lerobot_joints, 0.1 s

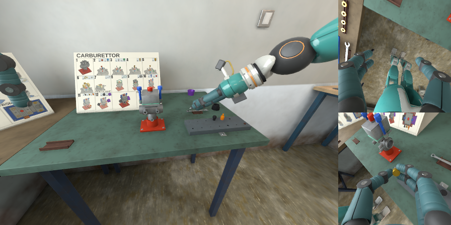R joints 83 73 -98 105 -64 10 -106, 527 -159 123, 43 64 -64, 70 -68 -22, 5, tips 0 -11 145, 12 12 146, -12 11 146. L joints 85 79 -66 125 -81 87 -5, 370 239 221, 0 -1 -100, 35 -94 1, 95, tips 0 56 146, 12 -55 147, -12 -56 147. Torso joints 481. Base. Head -9 29. Camera 198 -14 283, 87 -13 -48, -15 -99 0
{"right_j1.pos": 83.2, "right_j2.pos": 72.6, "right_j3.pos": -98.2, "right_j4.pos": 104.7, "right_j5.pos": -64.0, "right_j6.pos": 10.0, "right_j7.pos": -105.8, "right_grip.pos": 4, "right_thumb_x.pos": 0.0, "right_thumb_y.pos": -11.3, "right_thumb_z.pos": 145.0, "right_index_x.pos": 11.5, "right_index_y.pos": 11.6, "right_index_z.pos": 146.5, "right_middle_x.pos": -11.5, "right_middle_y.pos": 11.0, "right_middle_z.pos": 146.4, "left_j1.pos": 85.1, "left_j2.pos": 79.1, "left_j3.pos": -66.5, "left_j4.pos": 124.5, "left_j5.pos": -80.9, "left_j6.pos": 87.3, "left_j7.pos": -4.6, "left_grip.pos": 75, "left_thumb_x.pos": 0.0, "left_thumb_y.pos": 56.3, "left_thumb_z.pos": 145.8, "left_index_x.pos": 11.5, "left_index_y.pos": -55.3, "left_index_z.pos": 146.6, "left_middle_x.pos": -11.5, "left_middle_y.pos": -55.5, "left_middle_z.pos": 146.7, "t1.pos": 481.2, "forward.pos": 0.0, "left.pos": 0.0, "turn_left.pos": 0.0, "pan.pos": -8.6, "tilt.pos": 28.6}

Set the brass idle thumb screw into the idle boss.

{"right_j1.pos": 84.7, "right_j2.pos": 71.6, "right_j3.pos": -105.7, "right_j4.pos": 110.6, "right_j5.pos": -56.0, "right_j6.pos": -8.8, "right_j7.pos": -103.1, "right_grip.pos": 0, "right_thumb_x.pos": 0.0, "right_thumb_y.pos": 0.5, "right_thumb_z.pos": 139.7, "right_index_x.pos": 11.5, "right_index_y.pos": 1.1, "right_index_z.pos": 142.6, "right_middle_x.pos": -11.5, "right_middle_y.pos": 1.8, "right_middle_z.pos": 142.7, "left_j1.pos": 85.1, "left_j2.pos": 79.1, "left_j3.pos": -66.5, "left_j4.pos": 124.5, "left_j5.pos": -80.9, "left_j6.pos": 87.4, "left_j7.pos": -4.7, "left_grip.pos": 75, "left_thumb_x.pos": 0.0, "left_thumb_y.pos": 56.4, "left_thumb_z.pos": 145.8, "left_index_x.pos": 11.5, "left_index_y.pos": -55.2, "left_index_z.pos": 146.8, "left_middle_x.pos": -11.5, "left_middle_y.pos": -55.9, "left_middle_z.pos": 146.6, "t1.pos": 481.0, "forward.pos": 0.0, "left.pos": 0.0, "turn_left.pos": 0.0, "pan.pos": -8.4, "tilt.pos": 28.6}
